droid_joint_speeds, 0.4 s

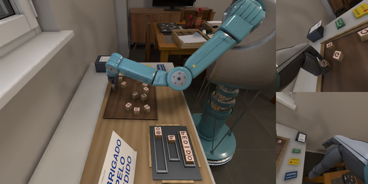R joints 131 0 -84 81 -96 95 -99, 477 74 448, 0 0 -100, 100 0 0, 96, tips 15 -12 123, 21 106 124, 4 106 125. L joints 36 37 -3 70 58 -70 -40, 566 421 43, 0 0 -100, -88 47 0, 13, tips 15 -26 125, 15 -65 126, 6 -43 74. Torso joints 280. Base. Camera 83 921 555, 42 -65 -64, -84 -54 -1

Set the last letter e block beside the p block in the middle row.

[0.00, 0.00, 0.00, 0.00, 0.00, 0.00, 0.00, 0.00, 0.000, 0.000, 0.000, 0.000, 0.000, 0.000, 0.000, 0.000, 0.000, -0.02, 0.05, 0.03, 0.13, 0.01, -0.07, 0.10, 1.00, 0.000, -0.016, -0.007, 0.002, 0.012, -0.006, 0.000, 0.000, -0.007, 0.000, 0.000, 0.000, 0.000]
